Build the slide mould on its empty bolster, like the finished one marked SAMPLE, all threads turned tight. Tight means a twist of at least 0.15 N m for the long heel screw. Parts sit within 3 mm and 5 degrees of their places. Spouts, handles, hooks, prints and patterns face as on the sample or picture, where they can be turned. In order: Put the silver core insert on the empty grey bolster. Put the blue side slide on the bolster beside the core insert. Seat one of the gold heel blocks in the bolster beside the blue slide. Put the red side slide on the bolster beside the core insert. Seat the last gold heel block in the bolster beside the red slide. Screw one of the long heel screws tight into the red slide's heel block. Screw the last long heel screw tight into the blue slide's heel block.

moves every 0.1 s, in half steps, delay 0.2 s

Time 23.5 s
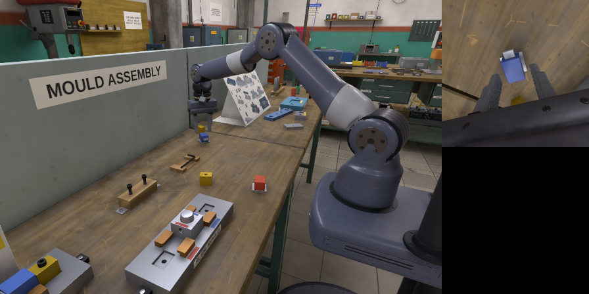C524 R482596503500600500407500464046e540507448

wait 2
R504510501
R507524504500502500500
R507530504
R506528500500500500460
R503518497500500500460
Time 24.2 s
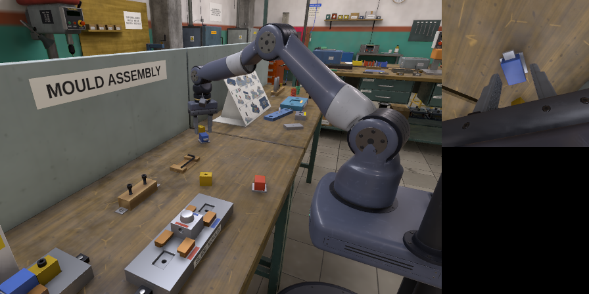C524 R483598503500600500406500465046e540507449

R501506499500500500460
R501500499500500500467
hold
hold
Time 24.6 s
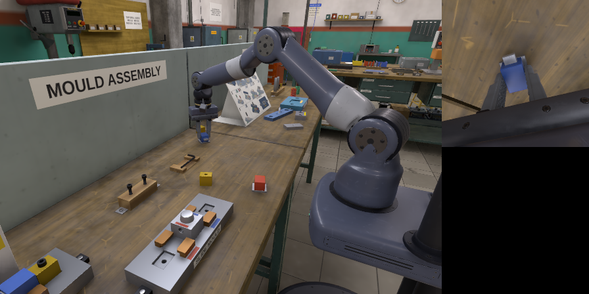C524 R483603503500600500406500465030e539509450

R503498500
R503486500
R503474500
R500466500
R500466500
R501478499
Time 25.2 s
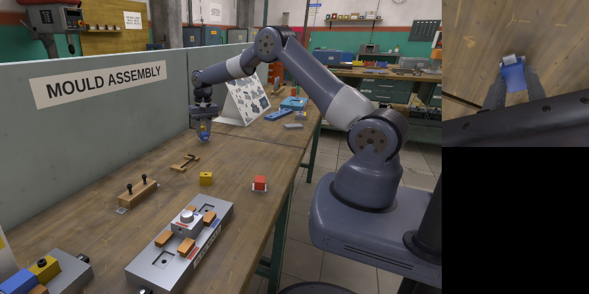C524 R483600503500600500406500465029e540508449

hold
hold
hold
R501482499
